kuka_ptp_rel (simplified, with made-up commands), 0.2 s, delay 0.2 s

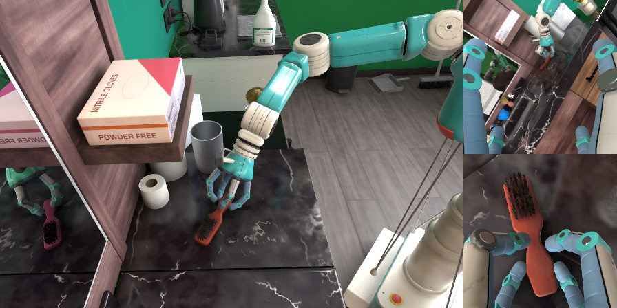R joints 46 70 -48 77 -114 43 -22, 627 -506 26, 67 -2 -74, -54 -70 -47, 37, tips 0 -22 120, 17 0 118, 0 29 122, -29 0 122. L joints 24 18 -1 133 -102 73 -116, 383 79 231, 27 -96 -12, -96 -25 -13, 126, tips 0 73 123, 73 0 123, 0 -73 123, -73 0 123. Torso joints 461. Camera 940 -159 605, -53 -51 -68, -66 75 -5

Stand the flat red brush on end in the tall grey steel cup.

R: PTP_REL {A1 -1.92, A2 1.68, A3 0.53, A4 6.17, A5 -3.85, A6 1.22, A7 5.93}
R: GRIP(22.4)
